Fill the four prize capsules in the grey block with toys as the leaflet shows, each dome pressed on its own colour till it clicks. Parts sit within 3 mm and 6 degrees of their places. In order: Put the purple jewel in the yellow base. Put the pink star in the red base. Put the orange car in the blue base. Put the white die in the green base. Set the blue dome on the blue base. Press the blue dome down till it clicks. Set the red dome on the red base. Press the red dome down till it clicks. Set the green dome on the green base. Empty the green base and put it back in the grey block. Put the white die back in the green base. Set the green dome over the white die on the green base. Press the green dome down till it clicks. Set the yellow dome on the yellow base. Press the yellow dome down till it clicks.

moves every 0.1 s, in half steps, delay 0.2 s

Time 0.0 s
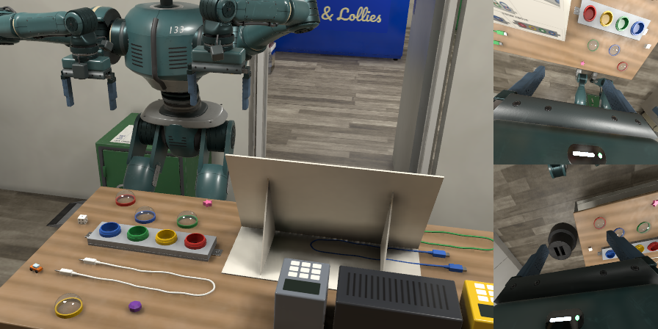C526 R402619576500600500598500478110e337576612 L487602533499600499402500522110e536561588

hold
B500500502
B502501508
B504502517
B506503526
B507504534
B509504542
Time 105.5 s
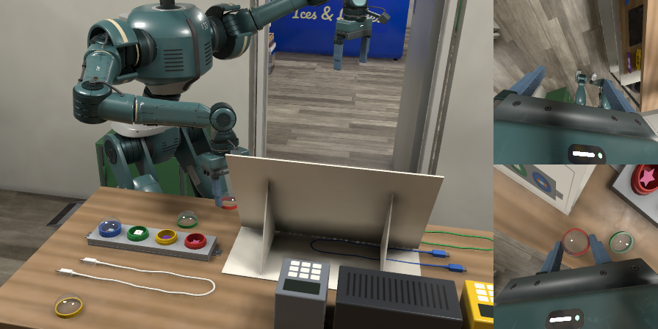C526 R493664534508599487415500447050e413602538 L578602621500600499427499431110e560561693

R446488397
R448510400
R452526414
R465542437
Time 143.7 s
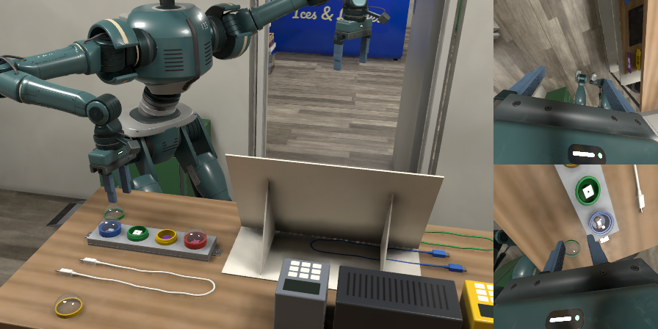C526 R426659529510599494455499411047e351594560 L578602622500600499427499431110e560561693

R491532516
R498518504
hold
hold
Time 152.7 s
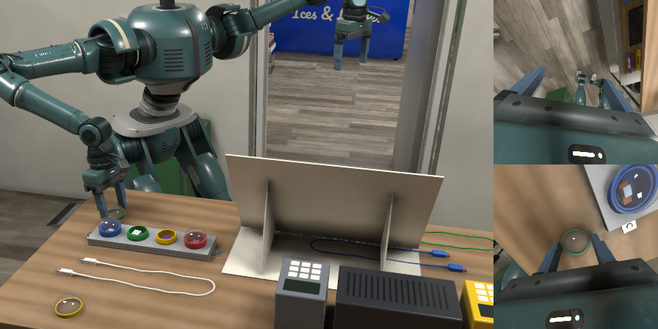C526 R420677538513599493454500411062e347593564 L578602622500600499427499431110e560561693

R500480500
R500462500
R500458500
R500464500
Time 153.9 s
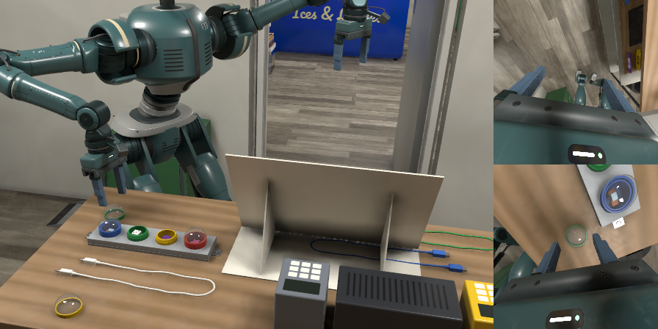C526 R420665537513599493454500411058e345592567 L578602621500600499427499431110e560561693

R567478405507500514500
R572494402508500516500e609518411
R562508413506500513500e603512431
R547516430503500508500e580508454
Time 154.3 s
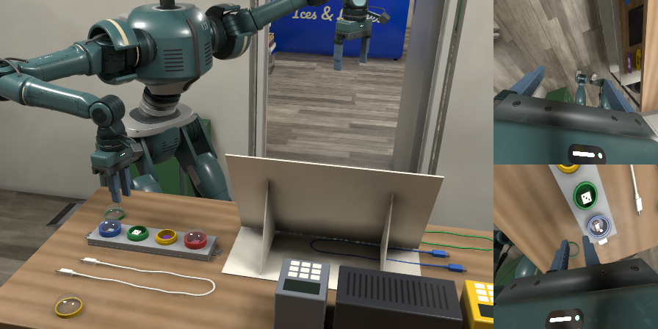C526 R431658522505600498454500411025e356595555 L578602621500600499427500431110e560561693

R528526455501500504500e547506476
R515526476
R505518489
R501508497
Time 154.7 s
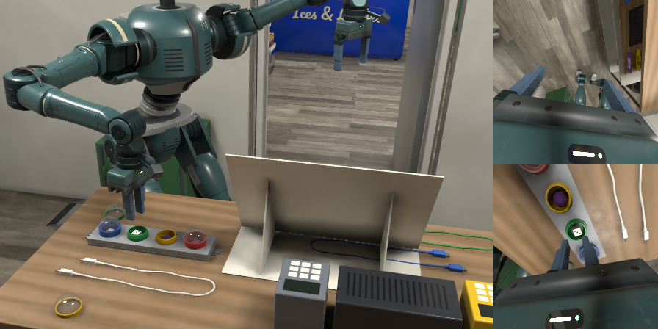C526 R440662509500600501454501411025e373597544 L578602621500600499427500431110e560561694

hold
hold
hold
hold
hold
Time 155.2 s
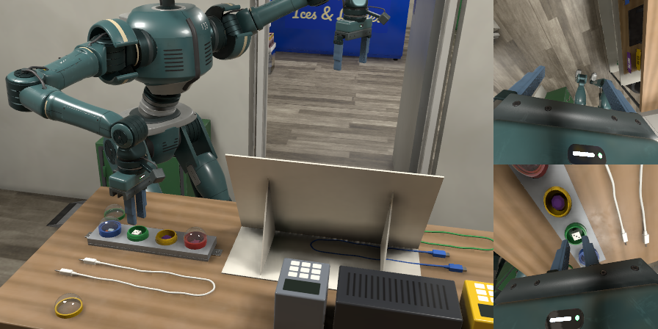C526 R441663508500600500454500411025e375598544 L578602621500600499427499431110e560561693

R498514501500500500476
R498526501
R498528501
R498524501
R500524500
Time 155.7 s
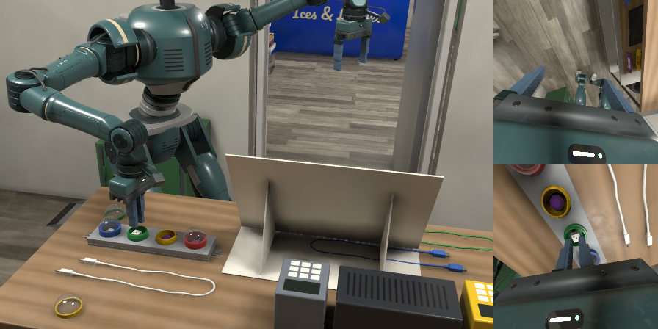C526 R440667509500600500454500411009e375599544 L578602621500600499427499431110e560561693

R500522500
R498516501
R499506498
R502500499500492500500
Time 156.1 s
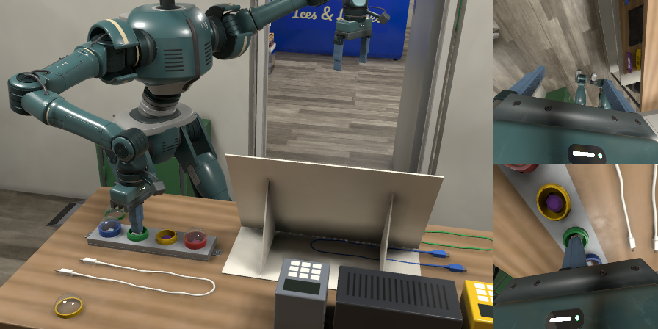C526 R440671509500600500454500411000e375600543 L578602621500600499427499431110e560561693

R502500499500486500500
R503500501500482500500
R503500501500482500500
hold
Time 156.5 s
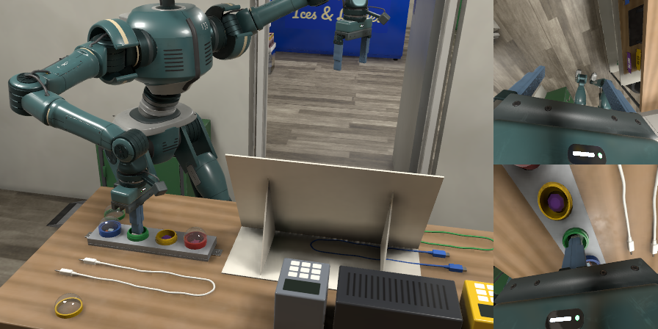C526 R441672509500600500460500408000e376600543 L578602621500600499427499431110e560561693

R502498499500496500500
R502480499
R500462500
R500454500
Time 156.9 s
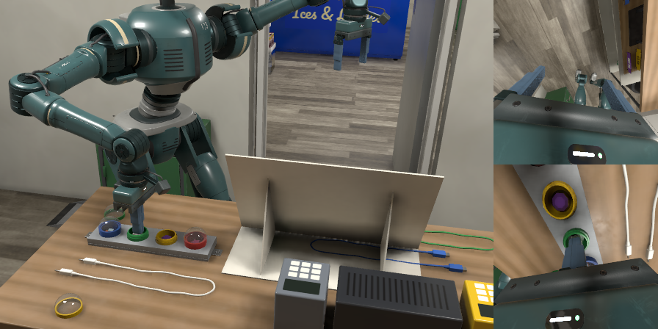C526 R441671509500600500466500406000e376600543 L578602621500600499427499431110e560561693

R500462500
R500478500
hold
hold
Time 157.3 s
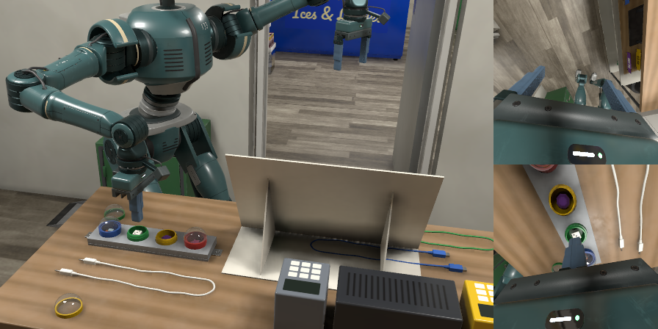C526 R441663509500600500466500406000e375598544 L578602622500600499427499431110e560561693

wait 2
R498514501
R496528501
R493534500
R494530499
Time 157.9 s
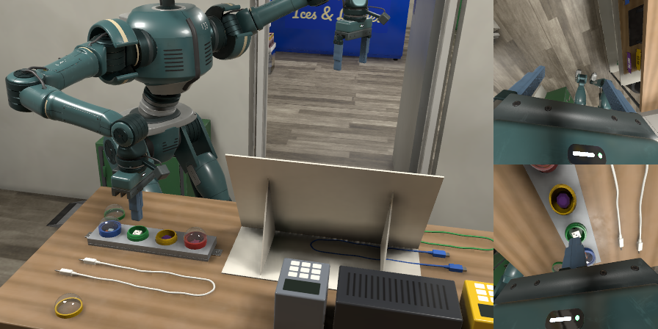C526 R441663509500600500466500406000e375598544 L578602622500600499427499431110e560561693

R496526501
R498524501
R500514500
R502504499500498500500
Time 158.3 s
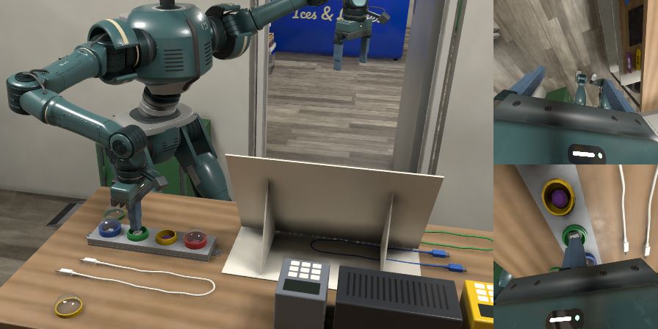C526 R440670509500600500466500406000e375600544 L578602621500600499427499431110e560561693

R502500499500486500500
R503500501500472500500
R503500501500466500500
R504500502500464500500
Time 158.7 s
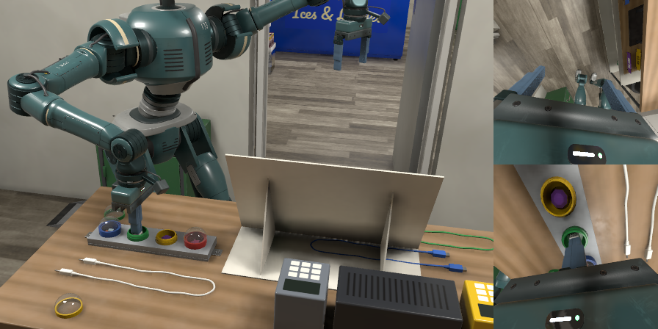C526 R440672509500600500470500405000e375600544 L578602622500600499427499431110e560561693

R503500501500466500500
R504500499500464500500
R504500499502464499500
R504500502502468499500
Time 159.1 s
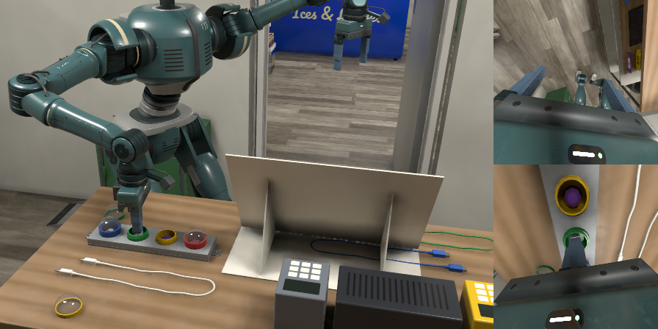C526 R441672509500600500495500400000e375601544 L578602621500600499427499431110e560561693

R503500501500480500500
R503498501500494500536
R500490500500510500500
R500482500500524500500
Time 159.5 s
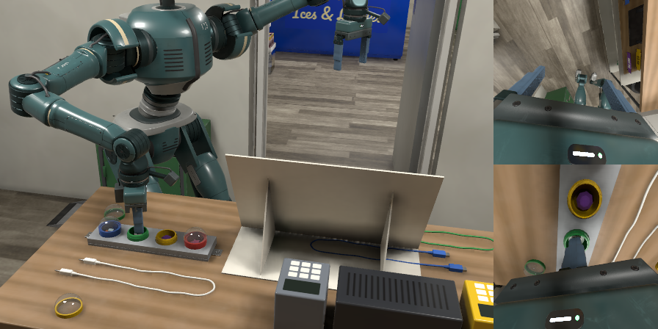C526 R441672509500600500517500402000e376601543 L578602621500600499427499431110e560561693

R500480500500544500500e496486501
R500484500500564500500
R500488500498574501500
R500490500498574501500
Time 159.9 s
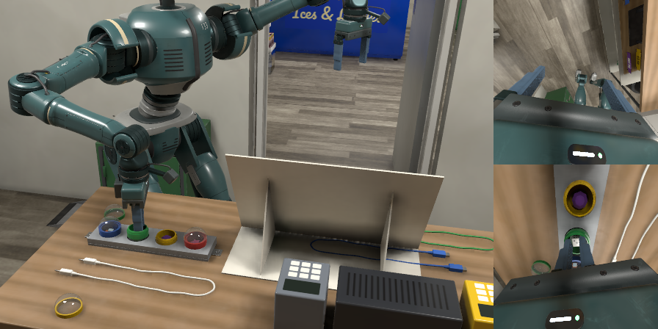C526 R441669509500600500500500400026e376600543 L578602622500600499427499431110e560561693

R500490500500574500500
R501492502500574500500
R504492502500572500500
R507492503500572500500
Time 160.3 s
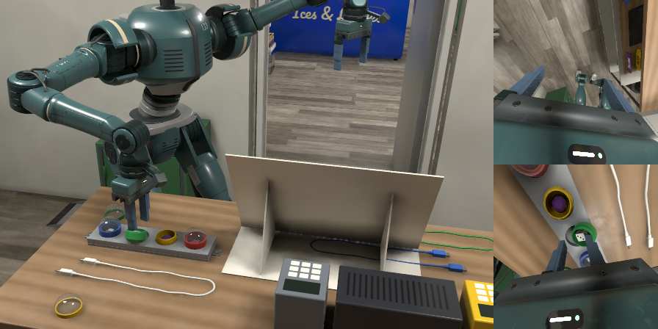C526 R441666509500600500449500414036e375599543 L578602621500600499427499431110e560561693

R509494503500570500500
R509496503498566501500
R507498503498540501500
R503498501500514500500
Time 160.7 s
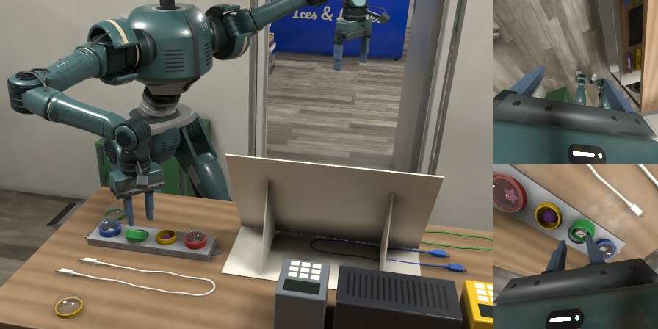C526 R443665509500600500412500452036e376599543 L578602621500600499427499431110e560561693

hold
hold
hold
hold
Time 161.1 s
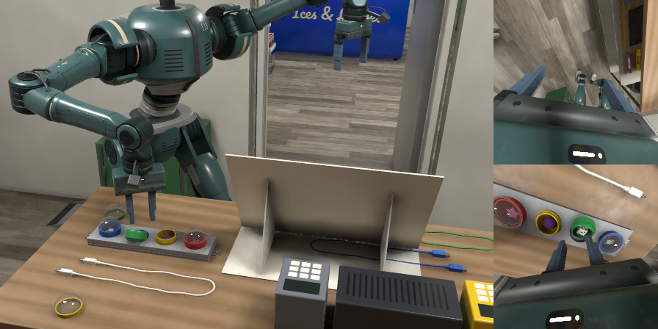C526 R443664510500600500405500469036e377599543 L578602621500600499427499431110e560561693

hold
R496498498506520501521
R491496494514542503500
R490496492518550502500
R491496494520550501500
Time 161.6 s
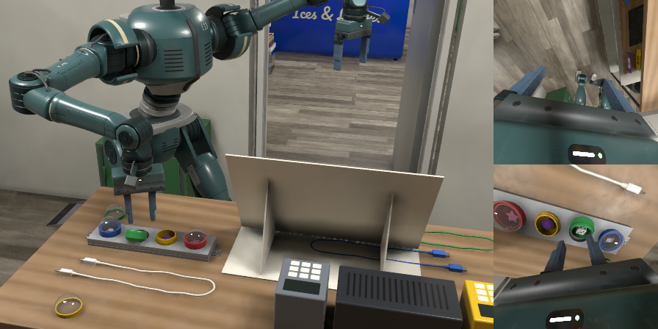C526 R443664509499600503403500478044e377599543 L578602622500600499427499431110e560561693

R491494494519548499500e506494498
R491496494516544499500
R495510496509526499500
R499526498503510501500
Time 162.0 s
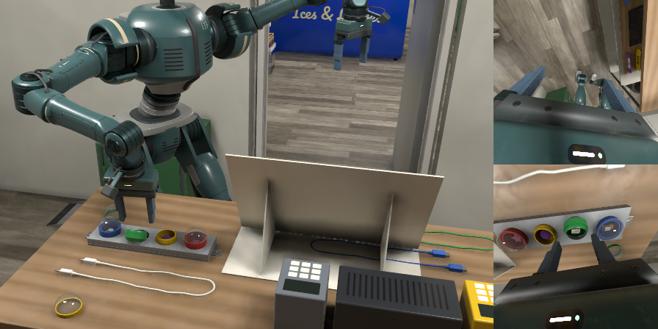C526 R441663508503598517401500514057e379599542 L578602621500600499427499431110e560560693

R500530500
R500532500
R500526500
R500520500
